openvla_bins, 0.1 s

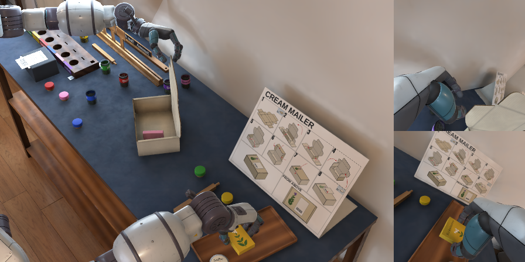R 120 306 1456, 0 70 72, 86 -36 36, 53, tips 21 21 153, 30 94 154, 6 94 154. L -106 -287 1894, 31 92 -25, -94 25 -24, 24, tips 21 -36 153, 29 -80 154, 6 -80 154. Base. Camera 1324, 0 -70 -71

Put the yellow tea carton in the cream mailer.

116 115 132 128 130 130 82 128 128 128 128 128 128 128 128 128 128 128 128 128 128 128 52 128 128 128 128 128 128 128 128 128 128 128 128
